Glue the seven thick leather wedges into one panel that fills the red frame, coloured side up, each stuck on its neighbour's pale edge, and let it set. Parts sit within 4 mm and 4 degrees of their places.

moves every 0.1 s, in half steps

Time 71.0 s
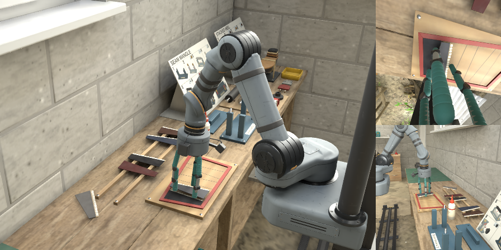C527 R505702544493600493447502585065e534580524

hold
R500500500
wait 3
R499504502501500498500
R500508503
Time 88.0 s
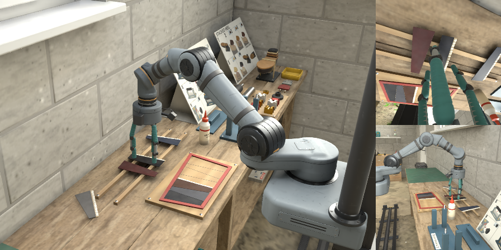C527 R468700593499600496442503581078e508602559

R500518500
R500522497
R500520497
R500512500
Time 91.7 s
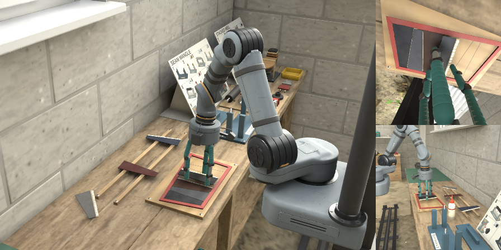C527 R515701561495600494443501582070e537581535

hold
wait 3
R499506502
R497512503
R497512503
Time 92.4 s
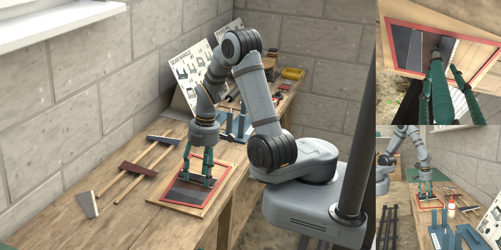C527 R514703562495600494443501582070e537581536

R499508502
R501506498
hold
hold
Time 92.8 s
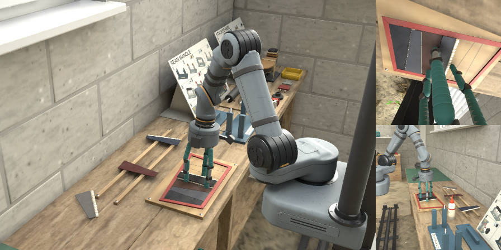C527 R514704562494600494443501582070e536582536

R503500500
R503500500498498499500
R502502501498498496500
R502502501498500496500
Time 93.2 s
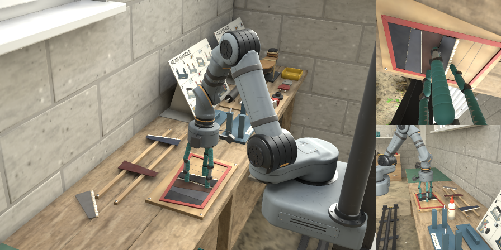C527 R515704562497600494442503581070e536582537

hold
hold
hold
hold
R500500497
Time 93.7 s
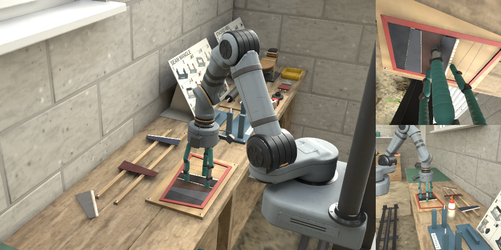C527 R515704562496600493442503581070e536582537

hold
R500500497
hold
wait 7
R503500500498500499510
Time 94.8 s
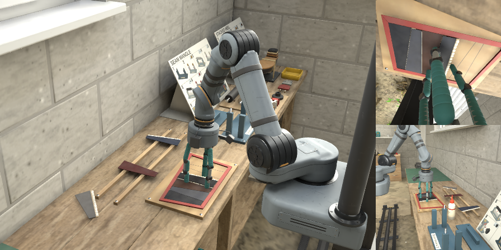C527 R514704561496600493442503581070e535582537

R503500500498500499506
hold
hold
R499500502
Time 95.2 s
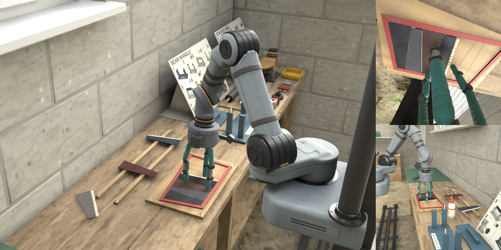C527 R515704561497600493442504581076e535582537

R499500504
R502500507
R503500505
R502494504
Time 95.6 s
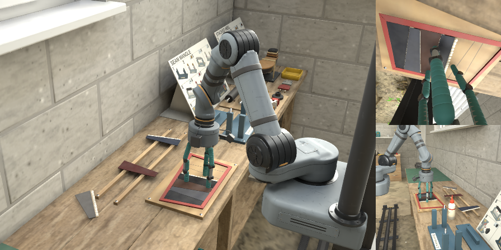C527 R515704562497600493442504581076e535583538

R500484503
R500482500
R500490500
hold
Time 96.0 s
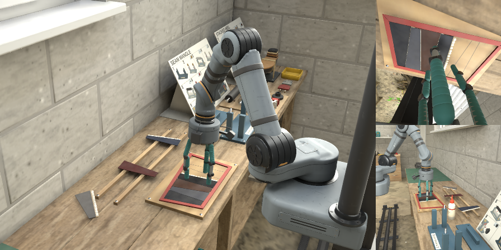C527 R515701562497600493442504581076e536581537

hold
hold
R500498500
hold
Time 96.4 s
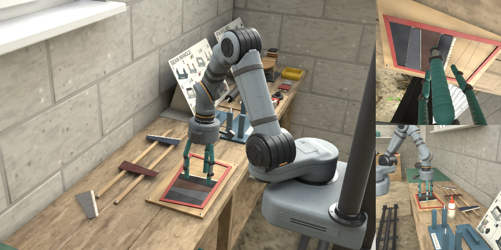C527 R515701563497600493442504581076e536581537

hold
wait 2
R498486499
R491474498500502500500
R474480491503506500500
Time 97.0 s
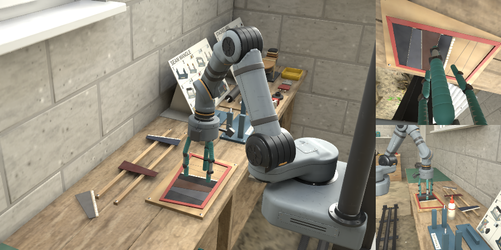C527 R514698562497600493443504582076e537580535

R455494482501510498500
R433502474501514498500
R414502471501516498500
R405500466500518500500
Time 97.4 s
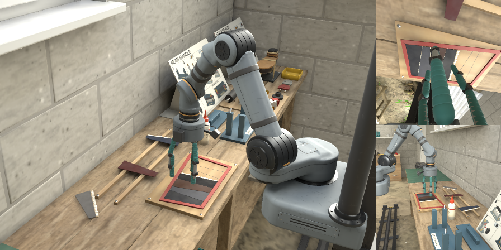C527 R500697557498600494451504587076e530582531

R404500464502518501500
R404500464502518501500
R402500463500518500500
R401500464502518501500
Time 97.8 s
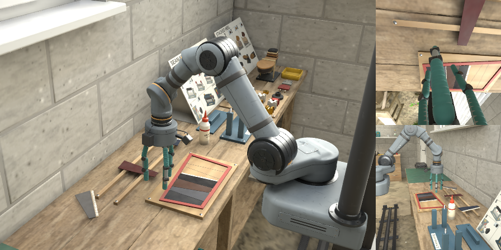C527 R479697549498600495464504593076e519587527

R403502466502518501500
R404500464502518501500
R403500466502520501500
R401502464502520501500
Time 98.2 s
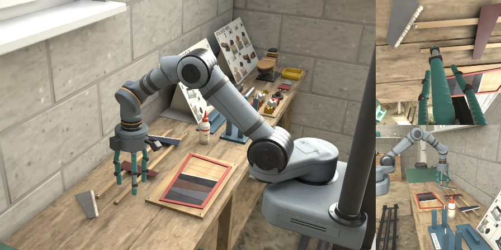C527 R458697541499600497478502598076e506595523

R403502466500518503500
R403500466500518503500
R403500469502518501500
R413504472502516501500
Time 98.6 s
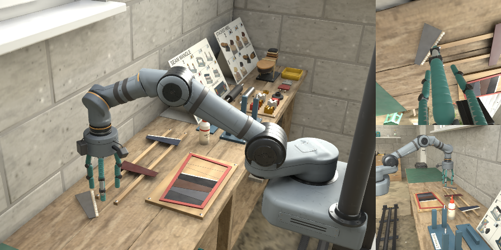C527 R437697533500600499492501600076e492608522

R430508477500512503500
R456516486499508504500
R476526495
R487524499
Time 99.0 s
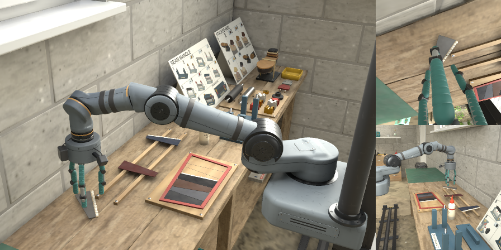C527 R427701529499600499499501600076e485620522

R494518500500500503500
R499510502
hold
hold
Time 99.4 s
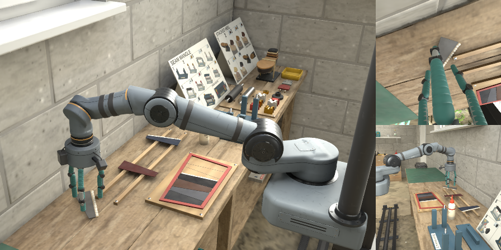C527 R426703529498600499499501600076e485621522

hold
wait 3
R500500503
hold
hold
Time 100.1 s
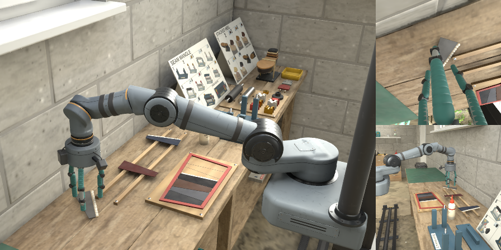C527 R426703530498600499499501600076e485621522

hold
R498510499
R498518496
R498520496
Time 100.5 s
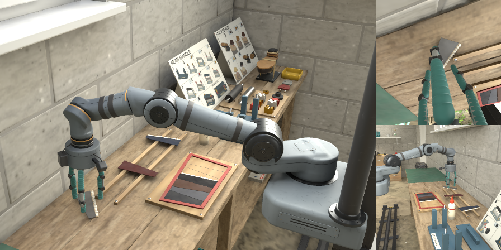C527 R426705529498600499499501600076e485622522

R500518497497500500500
R500512497
hold
hold
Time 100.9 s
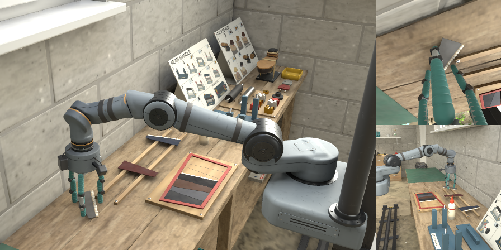C527 R426708529498600498499502600076e485624522

R500500500502500501483
hold
R500500500500500500500
hold
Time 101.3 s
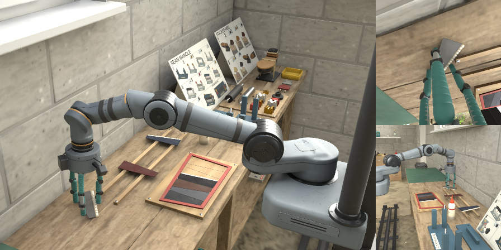C527 R426708529497600498499502600066e485623522

hold
hold
R500502500500500500493
R500502500500500500504
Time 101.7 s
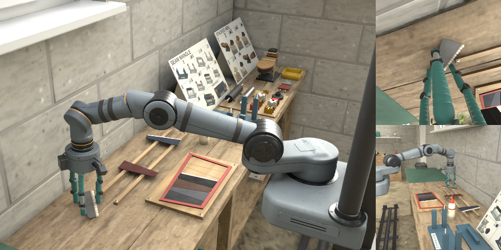C527 R426708529497600498499502600065e485623522

hold
hold
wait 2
R500492500
R502480501
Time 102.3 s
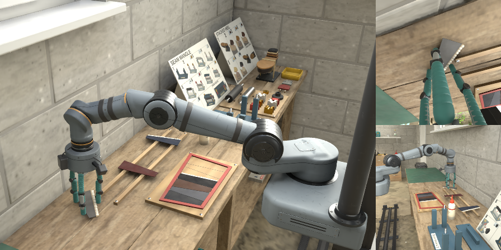C527 R426707529498600498499502600065e485623522

R503462503
R510452506500498500500
R528462514498494499500e525458498
R550476522498490499500
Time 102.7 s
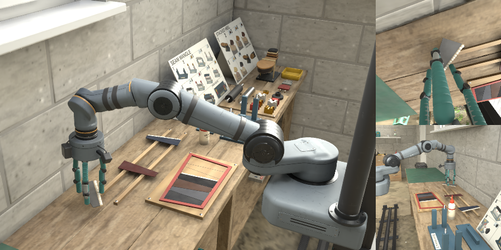C527 R430698531497600497496503600065e488616522

R572488530500484497500
R588496539500480497500
R597500544500480497500
R597500544500480497500
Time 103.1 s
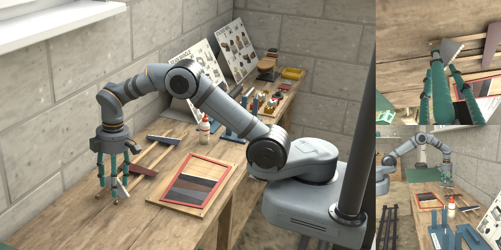C527 R449697540497600497481503598065e500601523

R595500543500480497500
R595502543500478497500
R597502544500478497500
R597500544500480497500
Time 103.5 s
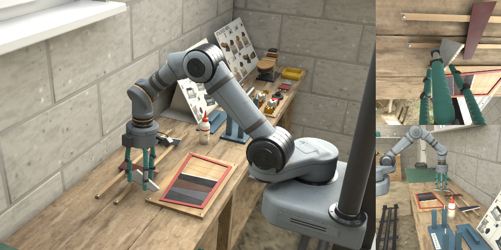C527 R470698550498600496466503594065e512591527

R595500546498480496500
R594500544498480496500e545480521
R594500544498478499500
R595500543498478499500
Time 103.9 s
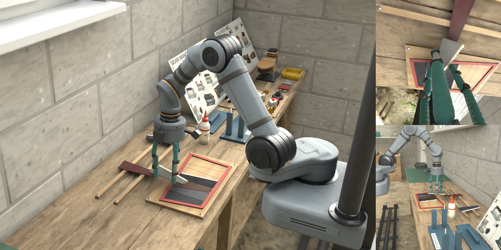C527 R491698559498600495451503587065e523585532

R595502546500480497500
R591502547500480497500
R584500541498482499500
R573502534498484499500
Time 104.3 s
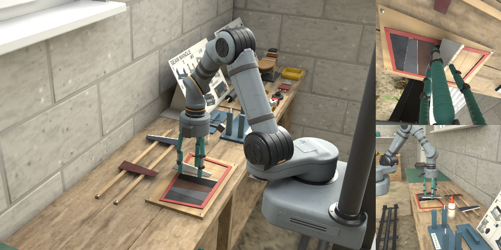C527 R511698568499600494439504579065e533581538

R550508525500490497500
R528514514500494497500
R510514506
R503512503
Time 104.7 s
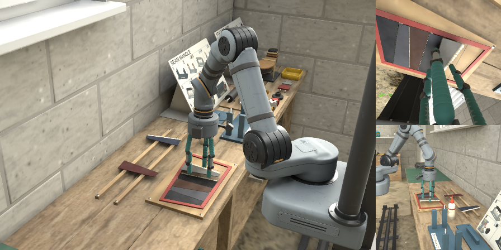C527 R516701571500600494435505576065e535582542

hold
hold
hold
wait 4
R500506500
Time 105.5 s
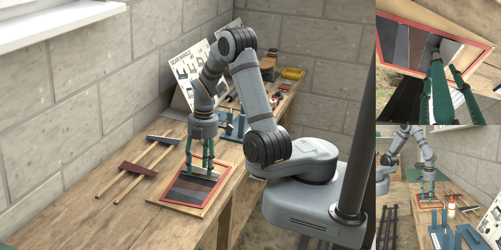C527 R516701571500600494435505576065e535582543

R502510501
R502512501503500500500
R501510498
R500506497500500500500
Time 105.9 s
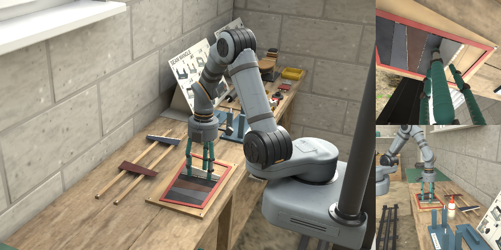C527 R516704571500600495435504576065e534583543

R499502502
R497500503
R497500500
R498502499497500503500
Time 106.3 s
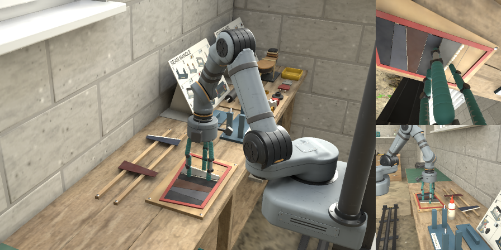C527 R516704571500600494435504576065e534583544

R500502500496500507500
hold
R499500502
hold
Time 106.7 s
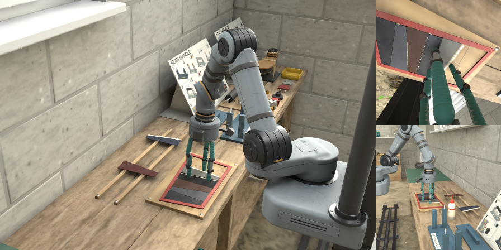C527 R516704571497600493435504576065e535583545

hold
R500500500500500500510
R500500500500500500506
hold
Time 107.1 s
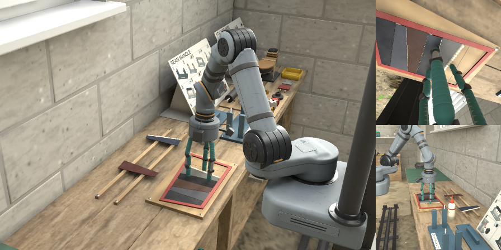C527 R516704571497600493435504576071e535583545

hold
R500500503
R502500504
R502500504
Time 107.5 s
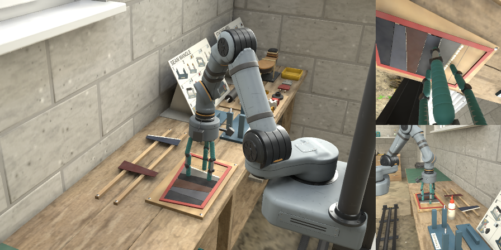C527 R516704572497600493435504576071e535584545

R502500504
R502494504
R500484503
R500482503
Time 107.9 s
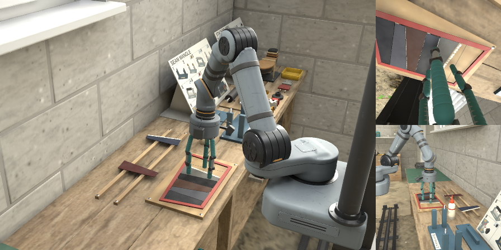C527 R516702573497600493435504576071e536583545

R500490500
hold
hold
hold
hold
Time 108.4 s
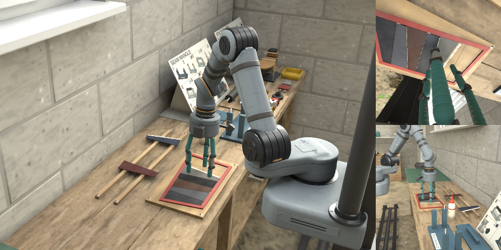C527 R516701573497600493435504576071e536582544

R499486504
R495474509500500500504
R485480524
R473494543500502500500
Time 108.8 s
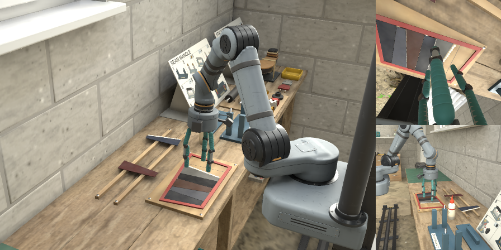C527 R514697576497600493436504576075e536581544

R461500567
R452502583500504500500
R447502589503504500500
R445500590503504500500e469542558
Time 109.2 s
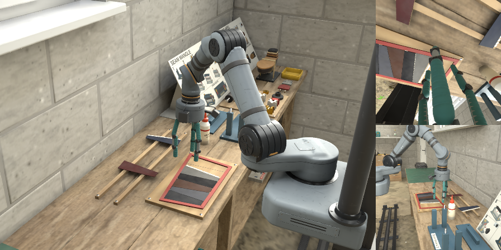C527 R503697594499600494438504578075e529587557

R444500589
R445500590502502501500
R446500593504504501500
R445502590
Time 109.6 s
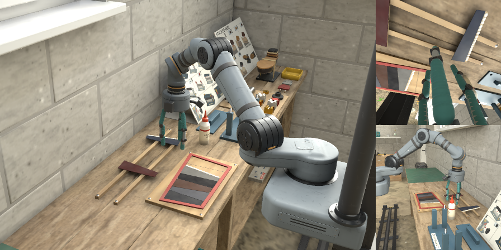C527 R491697614500600494440504580075e522598571

R445502588503502503500
R448500585503504503500
R458502570
R470504550
